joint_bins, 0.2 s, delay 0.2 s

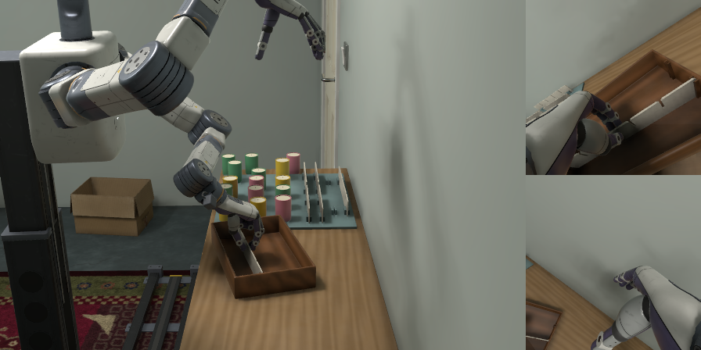R joints 112 52 -67 102 -97 103 -132, 519 -247 549, 0 0 -100, 100 0 0, 96, tips 15 -12 123, 21 106 124, 4 106 125, -13 107 122, -28 104 102. L joints 53 1 -96 97 12 -102 106, 427 -102 55, 9 2 -100, -98 -18 -9, 6, tips 14 -37 125, 23 -58 125, 7 -58 125, -10 -41 56, -22 -41 51. Torso joints 784. Base. Camera 393 -1598 786, 5 94 -34, 100 -6 -2

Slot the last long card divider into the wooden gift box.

128 128 128 128 128 128 128 255 128 128 128 128 128 128 128 128 128 128 128 128 128 128 128 137 149 129 139 130 139 121 57 128 128 128 128 128 128 128 128 128 128 128 130 128 128 129 128 128 128 128
